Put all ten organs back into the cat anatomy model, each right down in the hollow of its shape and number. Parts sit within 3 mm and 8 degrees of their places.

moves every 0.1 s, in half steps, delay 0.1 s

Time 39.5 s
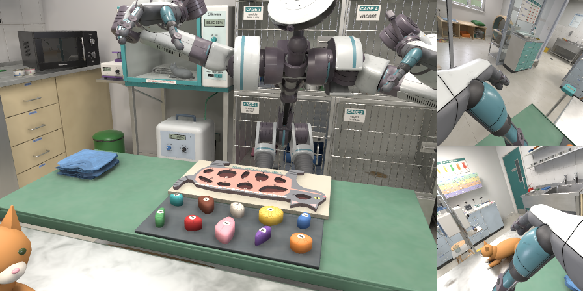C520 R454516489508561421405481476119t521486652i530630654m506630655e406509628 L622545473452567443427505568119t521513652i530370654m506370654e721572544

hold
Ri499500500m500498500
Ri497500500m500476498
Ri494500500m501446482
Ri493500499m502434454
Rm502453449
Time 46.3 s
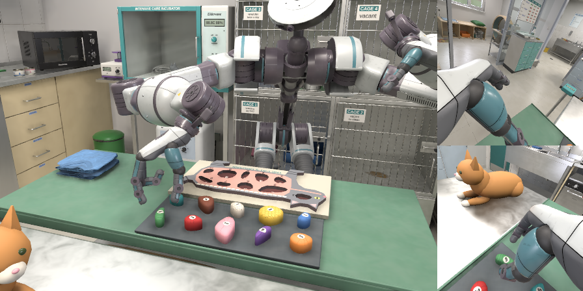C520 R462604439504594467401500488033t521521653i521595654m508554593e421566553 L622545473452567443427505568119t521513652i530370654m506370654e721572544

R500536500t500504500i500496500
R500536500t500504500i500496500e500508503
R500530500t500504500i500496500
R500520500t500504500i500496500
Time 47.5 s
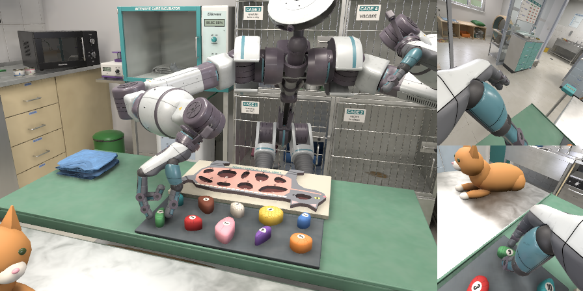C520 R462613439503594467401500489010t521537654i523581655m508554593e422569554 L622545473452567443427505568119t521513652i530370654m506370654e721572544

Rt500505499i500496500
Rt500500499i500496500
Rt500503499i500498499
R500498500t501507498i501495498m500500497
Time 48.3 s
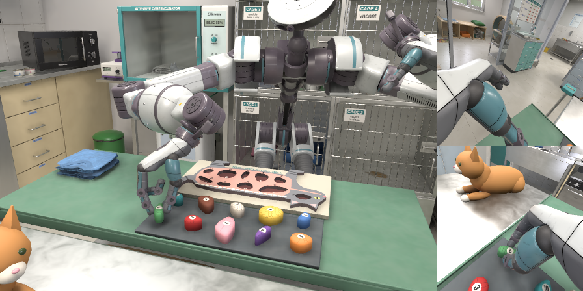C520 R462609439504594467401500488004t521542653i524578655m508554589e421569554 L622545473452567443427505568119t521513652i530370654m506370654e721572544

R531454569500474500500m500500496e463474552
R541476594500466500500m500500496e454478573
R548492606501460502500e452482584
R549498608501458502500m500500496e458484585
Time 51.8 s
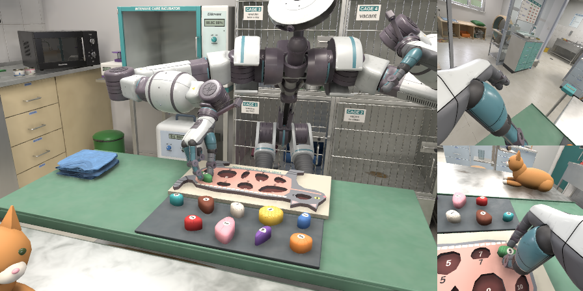C520 R487611492520594474428496431006t521540653i523579655m509555579e403562594 L622545473452567443427505568119t521513652i530370654m506370654e721573544

R500498500i500501500
R500486500t500497500i499503500
R499474498500498500500t500492500i499506500m500500502e500484500
R495464489504492505500t501489500i499509500m500500507
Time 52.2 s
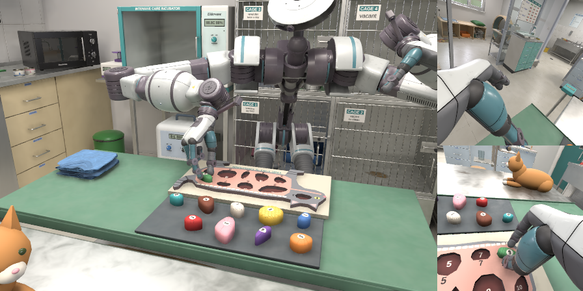C520 R487609492520594474428496431010t521538653i523582655m509555580e403562594 L622545473452567443427505568119t521513652i530370654m506370654e721573544

R490462475510484510500t501488500i499510500m500499509
R481474457517474517500t500488500i499511500m500499509
R475488442521464522500t500491500i499508500m500500506
R473496436523458528500t500494500i500504500
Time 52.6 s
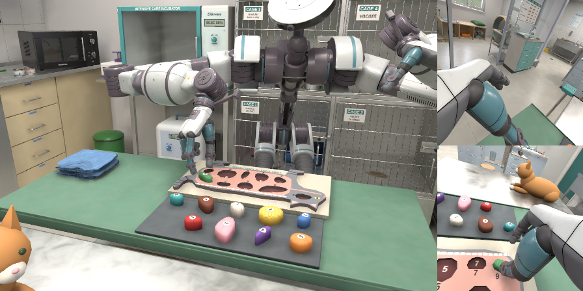C520 R484603486514598485439496421030t521524653i522594655m509553590e403558591 L622545473452567443427505568119t521513652i530370654m506370654e721572544

R471498437521458532500m500501502
R473498436516458533500e517490448
R474500437514458532500e516490454
R476500443511460532500
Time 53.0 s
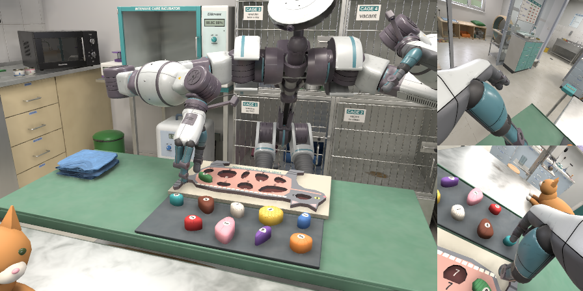C520 R477603473494600501467499406035t521520653i522597655m509554593e406558580 L622545473452567443427505568119t521513652i530370654m506370654e721572544

R479502451507466530500
R482506461503472525500
R486508471501478519500
R491512481501486512500
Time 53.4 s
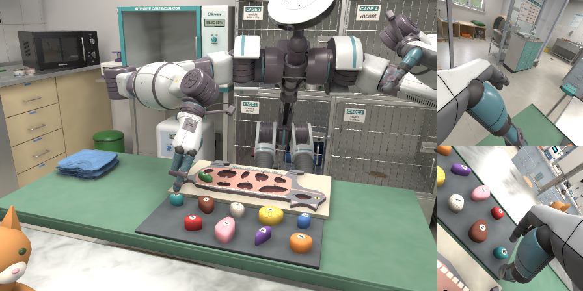C520 R472603463474597502490500400035t521520653i522597655m509555593e409557573 L622545473452567443427505568119t521513652i530370654m506370654e721572544

R495514489500492507500
hold
R499502498498498501500
hold
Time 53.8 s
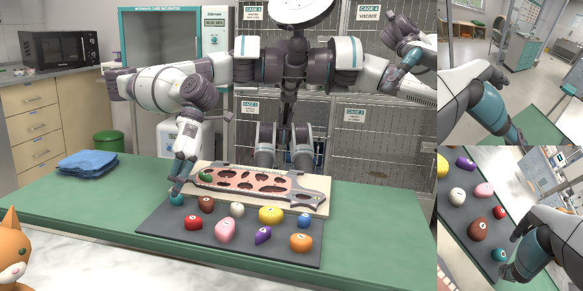C520 R471605461469595501496500400035t521520653i522597655m509555593e410558572 L622545473452567443427505568119t521513652i530370654m506370654e721572544

R500500500500500500500
Rt500502500i500498500
R502508499t500506500i500495500
R503516498t500505500i500494500
R503524498t500504500i500494500
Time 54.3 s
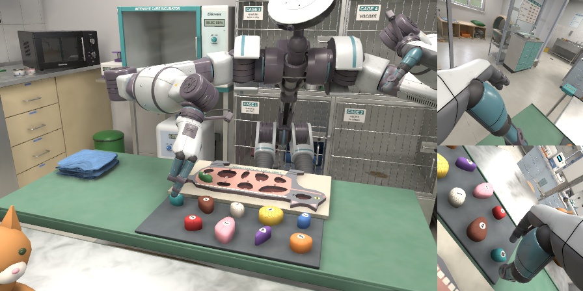C520 R471606461469595501496500400032t521522653i522595655m509555593e410558572 L622545473452567443427505568119t521513652i530370654m506370654e721572544

R502526499t500504500i501494500
R500524500i501494500
R500518500t500504500i501494500
R500514500t500504500i500494500
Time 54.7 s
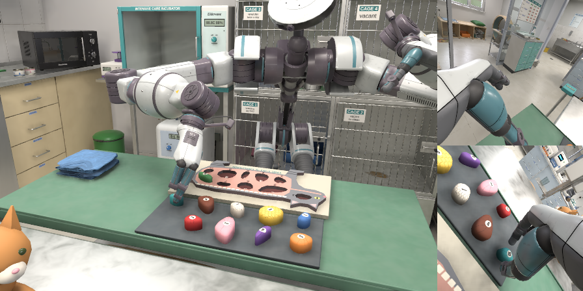C520 R472610461469595501496500400024t521526653i522588655m509555593e410560571 L622545473452567443427505568119t521513652i530370654m506370654e721572544

Rt500504500i500494500
R500504500t500504500i501494500
Rt500504500i501494500
Rt500504500i501494500
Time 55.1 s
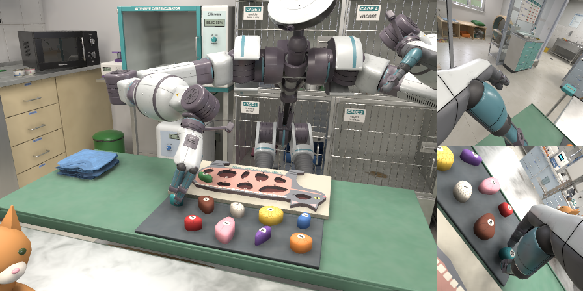C520 R472613461469595501496500400016t522531653i523581655m509555593e410561571 L622545473452567443427505568119t521513652i530370654m506370654e721572544

Rt500505500i501494500
Rt500501499i500498499
Rt500504499i500495498m500500499
Rt500508498i501492497m500499496
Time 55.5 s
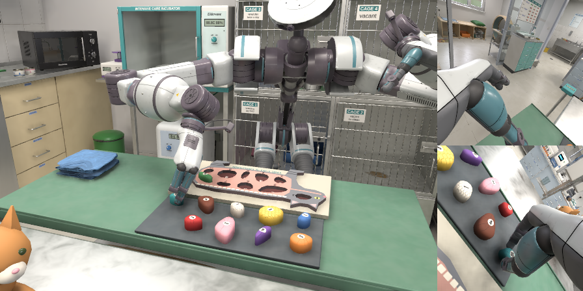C520 R472613461469595501496500400011t522534654i524576656m509555593e410561571 L622545473452567443427505568119t521513652i530370654m506370654e721572544

Rt501510498i502491498
Rt501510498m500500496
Rm500500496
R500498500i501491497m500500496
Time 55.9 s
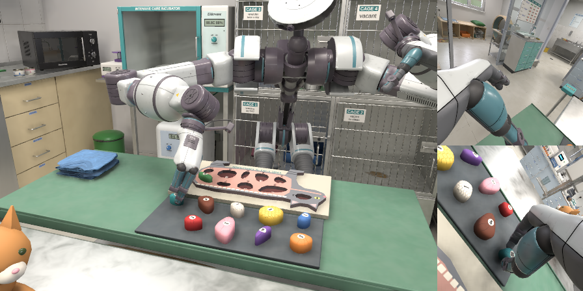C520 R472613461469595501496500400010t521534653i525575655m509554589e410561571 L622545473452567443427505568119t521513652i530370654m506370654e721572544

R500486500m500500496e499486498
R501470504500498500500
R507450517500490500500m500500496
R514442537500480500500
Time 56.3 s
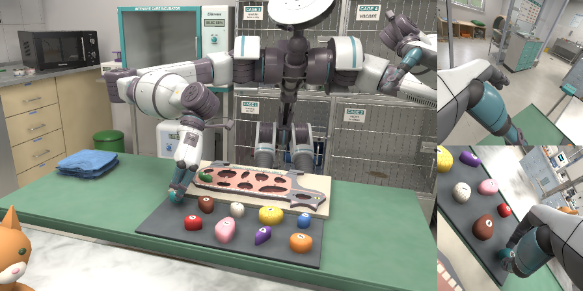C520 R472611461469595501496500400010t521534653i524574655m509554584e410559572 L622545473452567443427505568119t521513652i530370654m506370654e721572544

R524456564500466500500m500500497
R534476587501452502500m500501498
R539492598501444502500
R540500599502442499500
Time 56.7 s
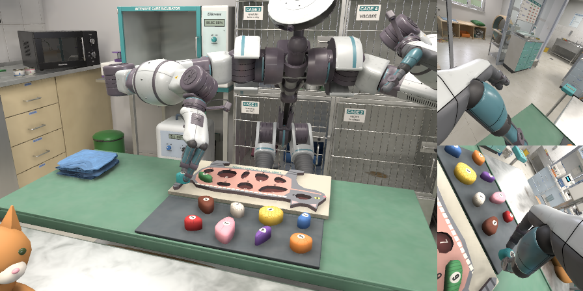C520 R477601473469595493520500402010t521534653i524574655m509554580e406555583 L622545473451567443427505568119t521513652i530370654m506370654e721572544

R539502601502442499500
R537502599503444500500
R536504590503448500500
R532508578503454498500
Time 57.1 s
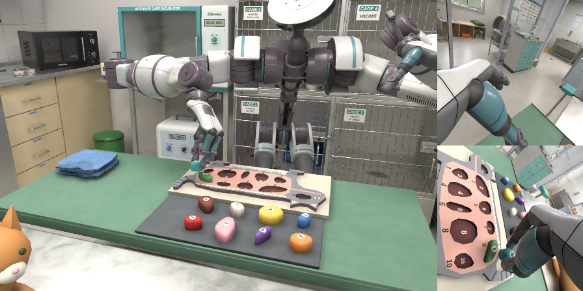C520 R485601493473594481558500418010t521534653i524574655m509555580e401552602 L622545473451567443427505568119t521513652i530370654m506370654e722572544

R524516564503462498500
R517524547502472499500
R510526527502484499500
R504522512
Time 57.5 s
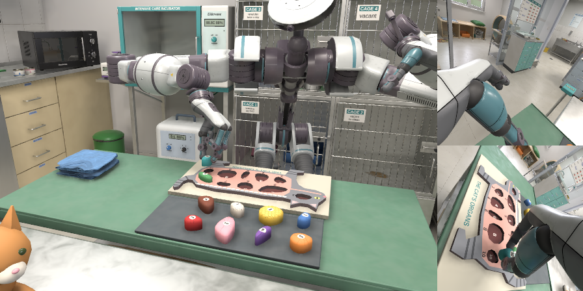C520 R490602506479594475577501436010t521534653i524574655m509555580e399550614 L622545473451567443427505568119t521513652i530370654m506370654e721572544

R502514503502498499500
R501506502502498499500
Rt502510498i501492498m500501499
R500500500
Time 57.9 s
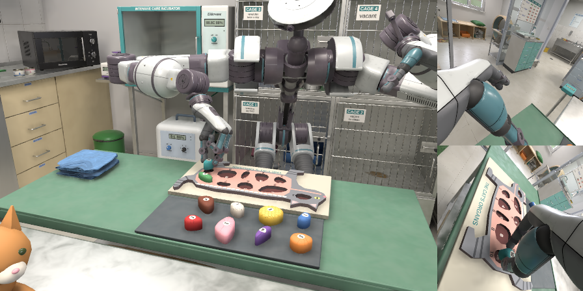C520 R491606508480595475580501440010t521534653i524574655m509555580e399550616 L622545473452567443427505568119t521513652i530370654m506370654e721572544

hold
R500504500503500500500
R498508501
R498510501503500500500
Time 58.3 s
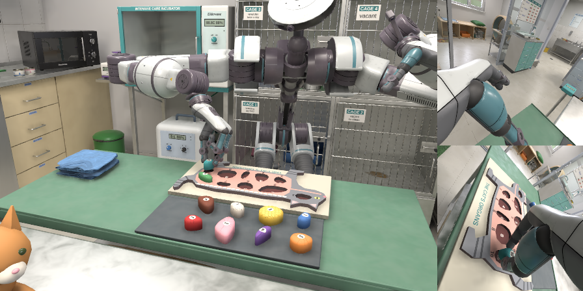C520 R491607508481595476580501440010t522535653i524575655m509556579e399550615 L622545473452567443427505568119t521513652i530370654m506370654e721572544

R500508500
R500508500
R500508500
R500510500
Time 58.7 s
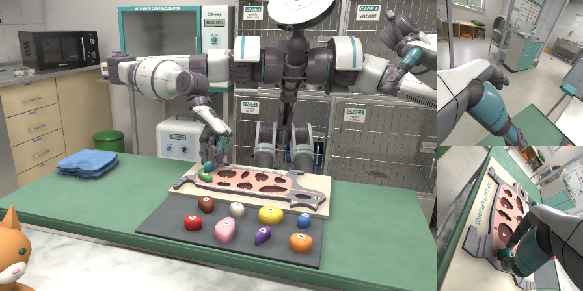C520 R491608509480595477580502440010t522535653i524575655m509556579e399551615 L622545473452567443427505568119t521513652i530370654m506370654e721572544

R500510500
R500508500
R500506500
hold
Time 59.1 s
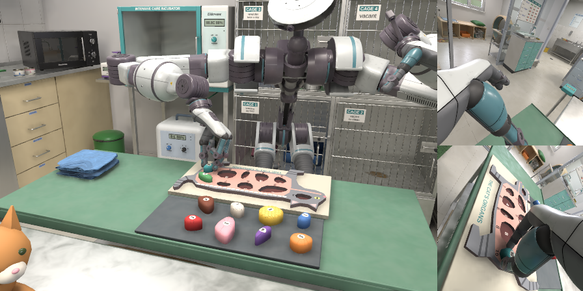C520 R491611509480595477580502440010t522535653i524575655m509556579e399551615 L622545473452567443427505568119t521513652i530370654m506370654e721572544

hold
Rt501505499i501495499
Rt500499500i501500500
R500500500i500501500
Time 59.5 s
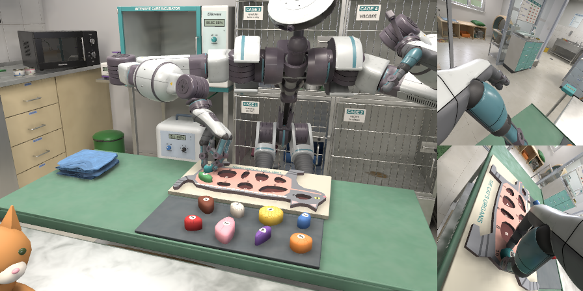C520 R491611509481595477580502440011t522534653i524575655m509556579e399551615 L622545473452567443427505568119t521513652i530370654m506370654e721572544

hold
Rt500500499i499501500
R499498498t500499500i499502500
R499486498t500495500i499506500m500500501
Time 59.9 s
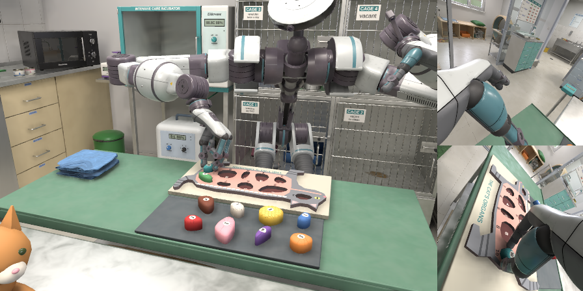C520 R491611509480595477580502440013t522533653i524576655m509556579e399551615 L622545473452567443427505568119t521513652i530370654m506370654e721572544

R499474496t500492500i499512499m500501504
R499466478500506500500t500491500i499513499m500498508
R496464454500512500500t500490500i499512500m500497510e503498456
R493476419500522500500t500490500i499511500m500498509e507504425
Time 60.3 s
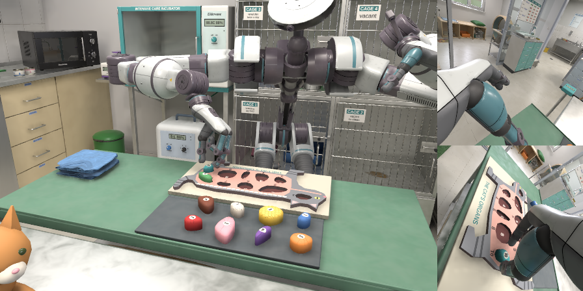C520 R491606507480595477579502439026t522525653i523587654m509556583e399551613 L622545474452567443427505568119t521513652i530370654m506370654e721572544

R489488394497528500500t500492500i499508500e513514409
R490500381497532500500t500496500m500501503e519520397
R486500376497534502500t500499500e524518394
R488498375497534502500t500501500e531518390
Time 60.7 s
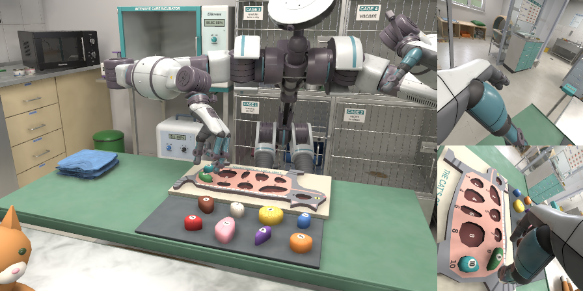C520 R489603490477595480569501428039t522516653i522598654m509554592e402553595 L622545473452567443427505568119t521513652i530370654m506370654e721572544

R488498375497534502500e535518395
R488500375497534502500e542518395
R489500377495534504500e544514401
R491500385495532504500e544510411
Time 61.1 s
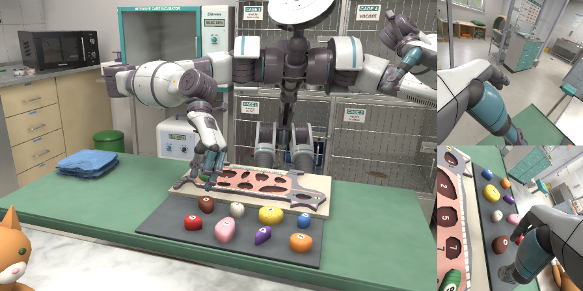C520 R486603461472595487546502411040t522516653i521599654m509554592e409557573 L622545473452567443427505568119t521513652i530370654m506370654e721572544

R490502398495528504500e544508421
R492506417497522502500e538508437
R493512436497518502500e532508452
R494516458497512502500
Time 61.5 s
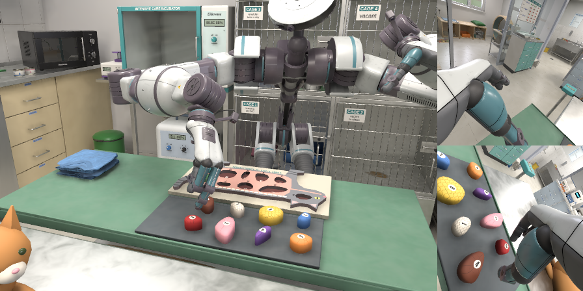C520 R484603439468595492527501404040t522516653i521599654m509554592e419558556 L622545473452567443427505568119t521513652i530370654m506370654e721572544

R497516475498506501500
R499510488
hold
R498502501
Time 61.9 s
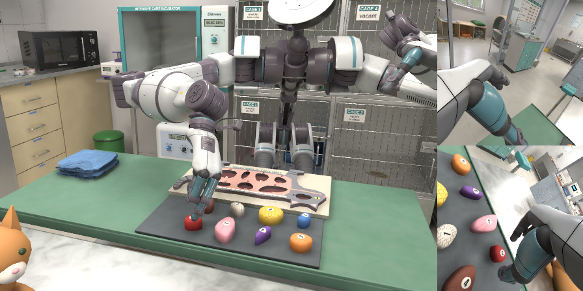C520 R483605433467594493522500402040t522516653i521599654m509554592e422559551 L622545473452567443427505568119t521513652i530370654m506370654e721572544

hold
hold
hold
R500508500t500504500i500497500
R500516500499500498500t500505500i500495500
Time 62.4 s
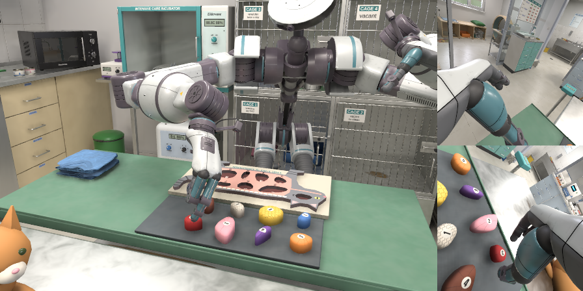C520 R483606433467594493522500402040t522516653i521599654m509554592e422560551 L622545473452567443427505568119t521513652i530370654m506370654e721572544

R500524500t500505500i500495500
R499524498t499504500i500495500
R499524498t500504500i501496500
R500520500i501496500
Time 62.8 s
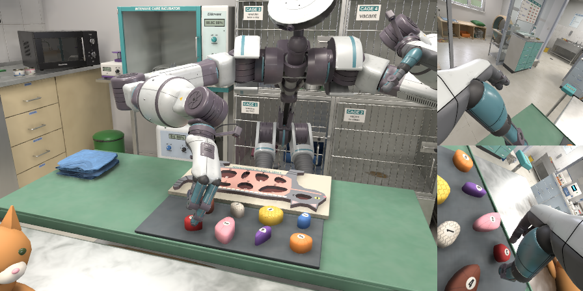C520 R483610433468594492522500402032t521522653i522593654m509554592e422562552 L622545473452567443427505568119t521513652i530370654m506370654e721572544

R500514500t500504500i500496500
R500508500t500504500i500496500
Rt500504500i500496500
Rt500504500i500496500
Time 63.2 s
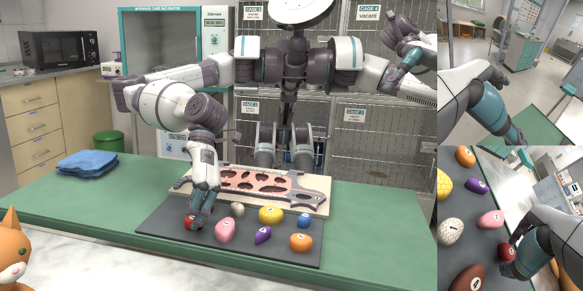C520 R483613433468594492522499402025t521526653i522588654m509554592e422563552 L622545473452567443427505568119t521513652i530370654m506370654e721572544

Rt500504500i501496500
Rt500504500i501496500
Rt500504500i501496500
Rt500504500i500496500
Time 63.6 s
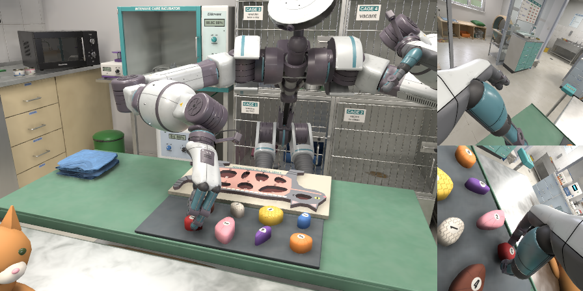C520 R483613433468594492522499402019t522530653i523584655m509554592e422563552 L622545473452567443427505568119t521513652i530370654m506370654e721572544

Rt500501500i499500500
Rt500504499i500497499m500500499
R500498500t500507498i501493498m500499496
R500486500t500509498i501491498
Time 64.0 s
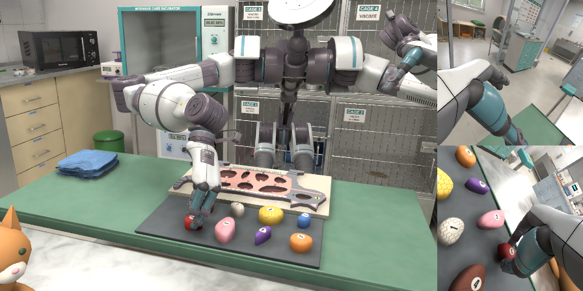C520 R483613433468594492522499402016t522532653i523583655m509554592e422563552 L622545473452567443427505568119t521513652i530370654m506370654e721572544

R502468503500498500500i501492498m500500496
R511448512500490500500t501509498i501492498m500500496e492474506
R523440525500478500500m500500496
R542454544500462500500m500500496
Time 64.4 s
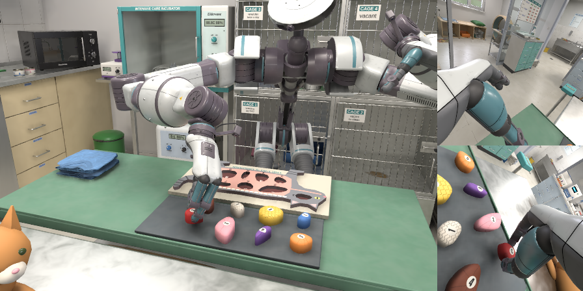C520 R484607434468594491525499403014t521533653i523581654m509554587e421560552 L622545473452567443427505568119t521513652i530370654m506370654e721572544

R557478558500448500500
R562494564500442500500m500500496
R563498566502440499500e477494536
R564500567502440499500e481492531
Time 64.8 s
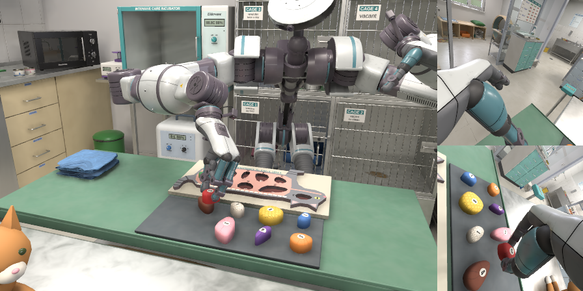C520 R495601444472594480555499417014t521533653i523582654m509554583e417558559 L622545473451567443427505568119t521513652i530370654m506370654e721572544

R564500567502440499500m500501498
R563502566502440499500
R562502564502440499500
R562502564503440498500
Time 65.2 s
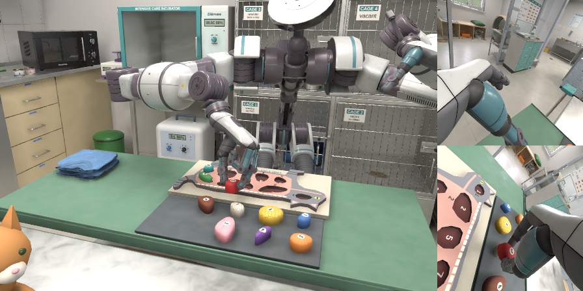C520 R508600458482594470585500448014t521533653i523582654m509555579e414557564 L622545473451567443427505568119t521513652i530370654m506370654e721572544

R562502564503440498500
R564502564502440499500e508504487
R564502564502440499500e510506483
R563502563502440499500e517512473
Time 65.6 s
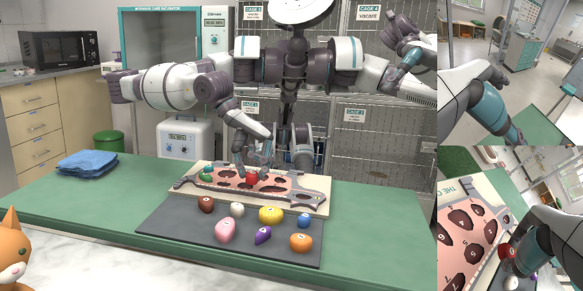C520 R522601471497594466599499488014t521533653i523582654m509555579e414559564 L622545473452567443427505568119t521513652i530370654m506370654e721572544

R562504561504440499500e523516464
R558504556503444500500e523518464
R551504549502450499500e526514464
R542514541503460500500
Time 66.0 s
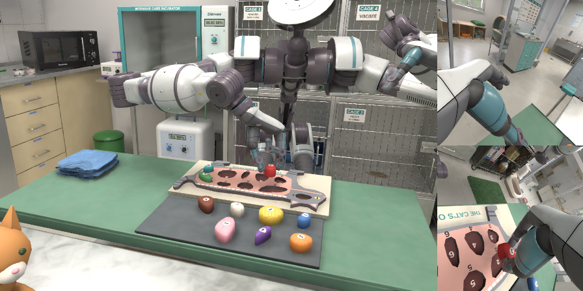C520 R535601484511594468595499530014t521533653i523582654m509555579e418561558 L622545473452567443427505568119t521513652i530370654m506370654e721572544

R532522531503470500500
R519526519503482500500
R508522507502492499500
R502514503
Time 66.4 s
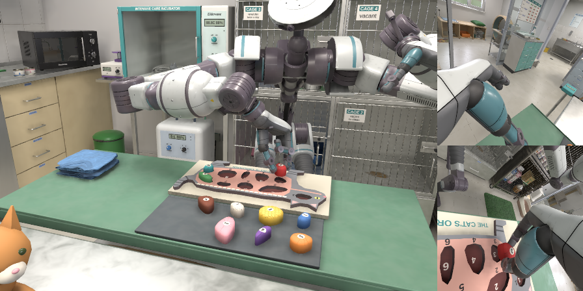C520 R542604491518594471587499550014t521533653i523582654m509555579e421565553 L622545473452567443427505568119t521513652i530370654m506370654e721572544

hold
hold
hold
R500506497502498503500
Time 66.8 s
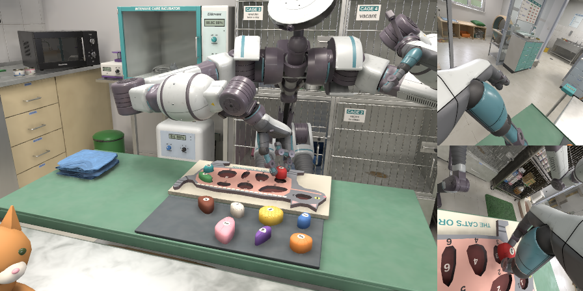C520 R543606492519594472586498552014t521533653i523582654m509555579e422566553 L622545473452567443427505568119t521513652i530370654m506370654e721572544

R500510497504496505500
R499510498
R500508500
R500508500
